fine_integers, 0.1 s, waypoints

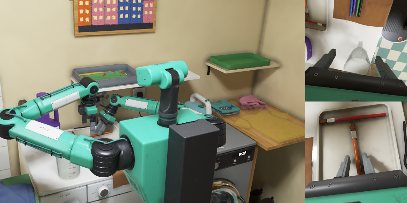R 754 11 31, -1 55 -83, 100 5 2, 31. L 467 171 225, 10 0 -100, -100 1 -10, 101. Base. Camera -1005 691 991, 80 -47 -38, -49 -87 5
75427,1098,3059,-18349,-19450,-5734,3068,46695,17144,22489,-21599,21857,-1052,10118,0,0,0

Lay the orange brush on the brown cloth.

75406,1213,2352,-18474,-19372,-5570,3068,46687,17122,22554,-21604,21787,-1028,10118,-7,-6,1
